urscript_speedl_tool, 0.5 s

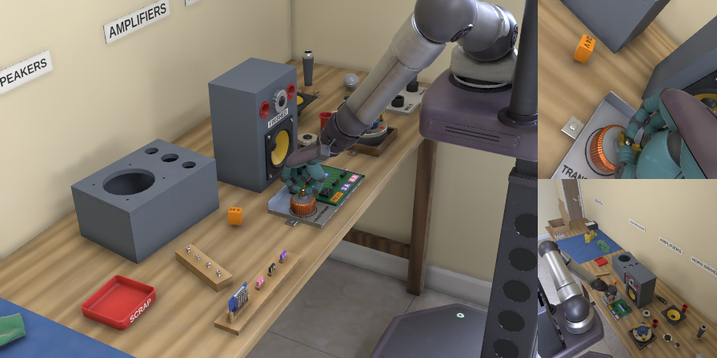R 46 848 1352, -1 100 0, -89 0 45, 2, tips 16 33 107, 19 56 107, 6 45 63, -10 42 56, -22 42 51. Base. Camera 1691, -2 51 86, 100 3 0

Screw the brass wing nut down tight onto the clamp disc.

speedl(in_tool([-0.002, -0.008, -0.001, 0.00, 0.00, 1.33]), a=5)
rq_move(254)
set_thumb([-0.003, -0.014, 0.006])
set_index([-0.002, 0.013, 0.006])
set_middle([0.000, 0.000, 0.000])
set_ring([0.000, 0.000, 0.000])
set_little([0.000, 0.000, 0.000])
set_base([0.000, 0.000, 0.000])
